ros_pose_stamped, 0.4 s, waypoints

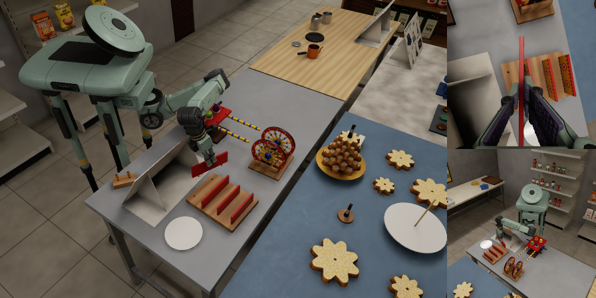R 566 -262 190, 25 9 -96, 75 -65 13, 7. Base. Camera 780 -1138 1140, -13 70 -70, 98 18 0
pose: {position: {x: 0.5661, y: -0.2624, z: 0.1900}, orientation: {x: 0.899, y: 0.418, z: 0.133, w: 0.011}}
gripper: {position: 0.0069}
base: {forward: 0.0000, left: 0.0000, turn_left: 0.000}

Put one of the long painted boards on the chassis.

pose: {position: {x: 0.6394, y: -0.2165, z: 0.2852}, orientation: {x: 0.958, y: 0.202, z: 0.180, w: 0.100}}
gripper: {position: 0.0000}
